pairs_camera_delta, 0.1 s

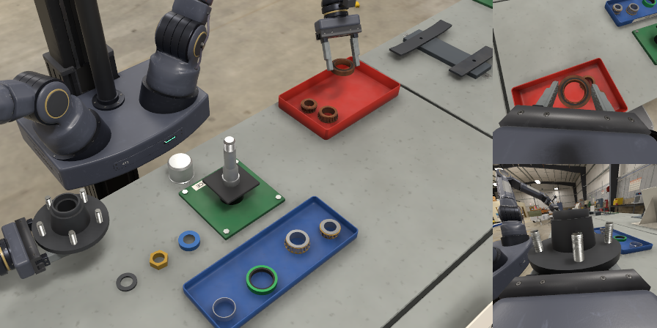R -350 129 1125, 86 -35 36, 51 61 -61, 77. L 255 -264 1483, 16 98 9, -97 17 -17, 63. Base. Camera 994, -1 -71 -70

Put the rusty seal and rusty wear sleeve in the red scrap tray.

R: position x=+0 y=-4 z=-3 rotation rx=+0.5 ry=+0.6 rz=-0.6 grip=-10 | L: position x=+10 y=+26 z=+42 rotation rx=+0.5 ry=-2.9 rz=-2.8 grip=-10 | base forward=+0 left=+0 turn_left=+0.0
